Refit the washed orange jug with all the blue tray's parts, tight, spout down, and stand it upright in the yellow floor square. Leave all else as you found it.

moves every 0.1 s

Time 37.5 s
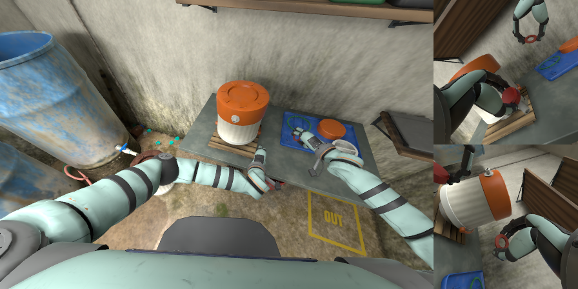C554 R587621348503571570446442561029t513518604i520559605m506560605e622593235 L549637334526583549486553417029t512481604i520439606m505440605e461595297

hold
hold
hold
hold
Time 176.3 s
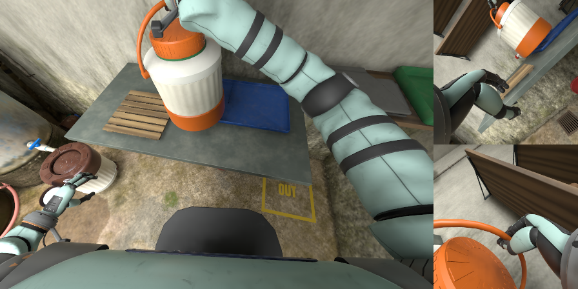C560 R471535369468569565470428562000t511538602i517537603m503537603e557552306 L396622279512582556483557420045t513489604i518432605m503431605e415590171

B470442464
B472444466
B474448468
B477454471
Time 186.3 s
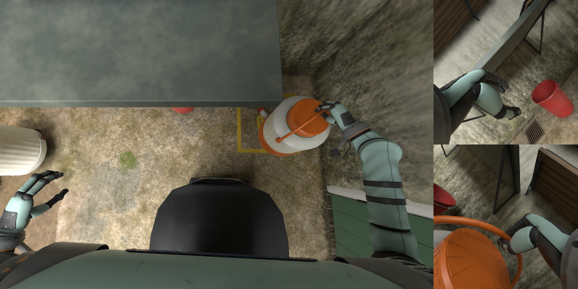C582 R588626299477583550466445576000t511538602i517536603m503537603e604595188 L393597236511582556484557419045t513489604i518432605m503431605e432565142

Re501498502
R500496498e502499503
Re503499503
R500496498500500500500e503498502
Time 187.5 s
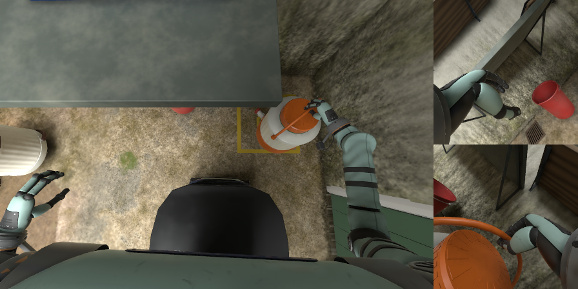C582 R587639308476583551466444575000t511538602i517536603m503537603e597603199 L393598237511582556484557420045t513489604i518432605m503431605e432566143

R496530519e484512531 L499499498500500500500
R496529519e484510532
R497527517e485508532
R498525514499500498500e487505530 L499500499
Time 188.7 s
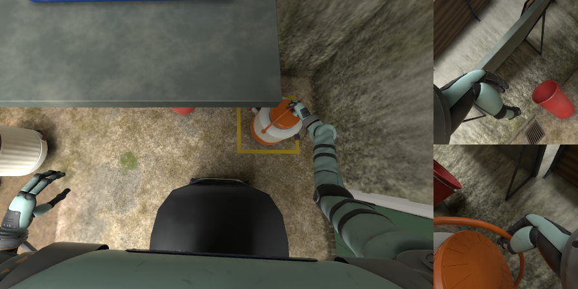C581 R585670322477583551465444575000t511540601i517537603m503537603e582609226 L394599237511582556484557420045t513489604i518432605m503431605e432567143

Rt506526483i497480487
hold
R500500499501500500500t505522487i498484490m501491495
Rt502509496i499494497m500496498
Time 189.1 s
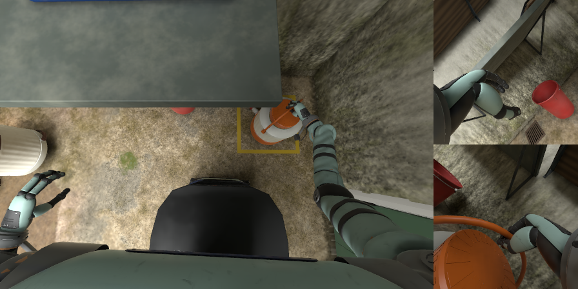C581 R585671322477583551465444575000t511540602i518536603m504538604e582609226 L394599237511582556484557420045t513489604i518432605m503431605e432566143

R500497499t500499500i500501500m500501500
Rt500499500i500501500
Rt500494501i500506501m500508501
Rt501486502i500512501m499515502
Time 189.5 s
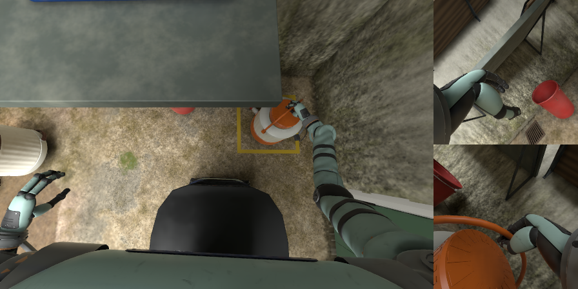C581 R585671322477583551465444575000t511539602i518541605m503540604e582609226 L394599237511582556484557420045t513489604i518432605m503431605e432566143

Rt501480503i500516501m500517502
Rt501476503i501520501m500517501
Rt501484501i499516500m501514500
Rt500492500
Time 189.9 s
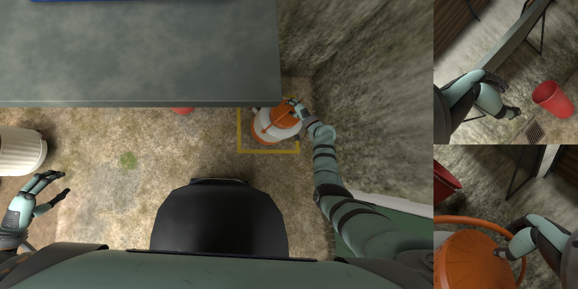C581 R585671322477583551465444575032t512516605i519561606m503560606e582609226 L394599237511582556484557420045t513489604i518432605m503431605e432566143

hold
Rt500499500m500502500
hold
hold
R499497499
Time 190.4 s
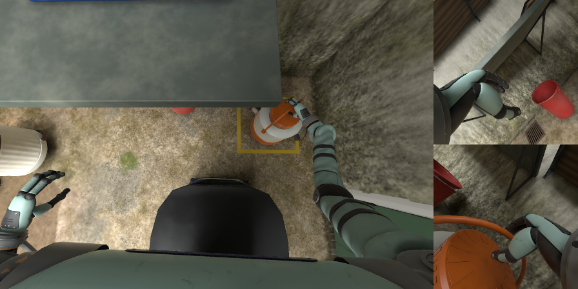C581 R585670322477583551465444575040t512513605i517565605m504565605e582609226 L394599237511582556484557420045t513489604i518432605m503431605e432566143

hold
R499498499
hold
hold
R504487494
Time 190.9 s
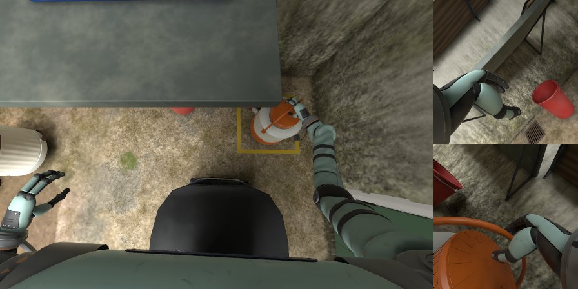C581 R584670322477583551465444575040t512513605i517565605m504565605e582610225 L394599237511582556484557420045t513489604i518432605m503431605e432566143

R508476487
R509468483
R509464481e521494465
R507461482
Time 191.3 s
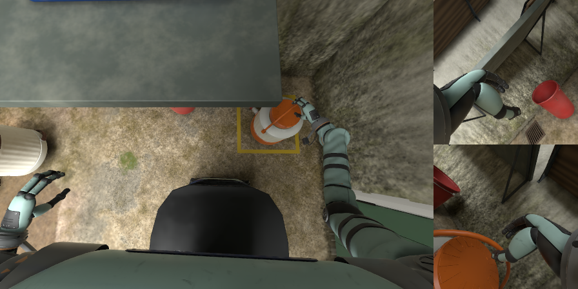C581 R588658315477583551465444575040t512513605i517565605m504565605e589608211 L394599237511582556484557420045t513489604i518432605m503431605e432566143

R506460486
R505459490
R503458492
R503457493
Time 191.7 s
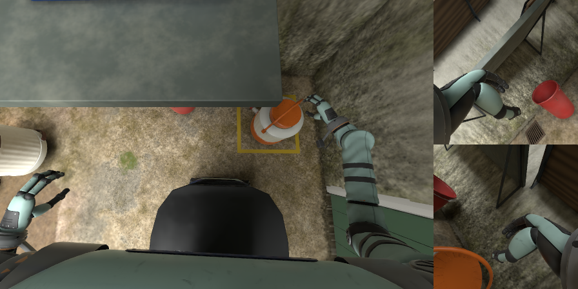C581 R590640310477583551465444575040t512513605i517565605m504565605e599602201 L394599237511582556484557420045t513489604i518432605m503431605e432566143

R502460494
R501474496
hold
hold
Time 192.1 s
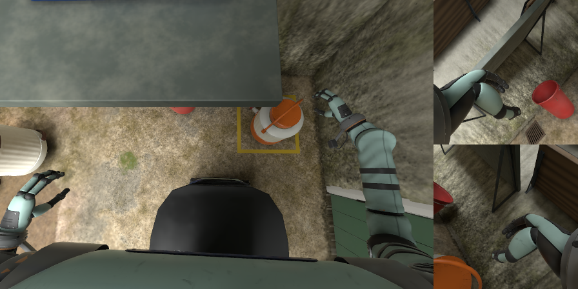C581 R591630308477583551465444575040t512513605i517565605m504565605e606597197 L394599237511582556484557420045t513489604i518432605m503431605e432566143

hold
hold
hold
hold
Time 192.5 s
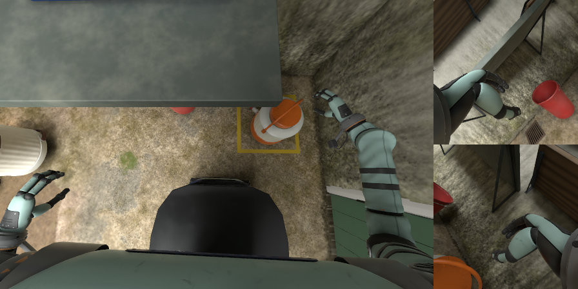C581 R591630308477583551465444575040t512513605i517565605m504565605e605597197 L394599237511582556484557420045t513489604i518432605m503431605e432566143

hold
hold
hold
hold
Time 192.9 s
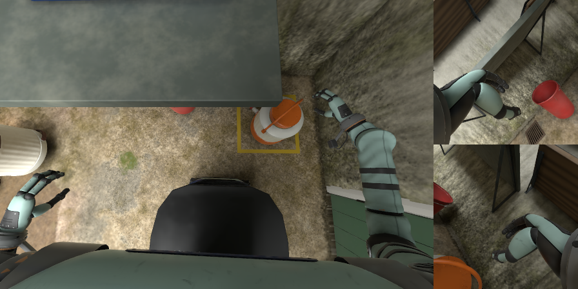C581 R591630308477583551465444575040t512513605i517565605m504565605e605597197 L394599237511582556484557420045t513489604i518432605m503431605e432566143

done
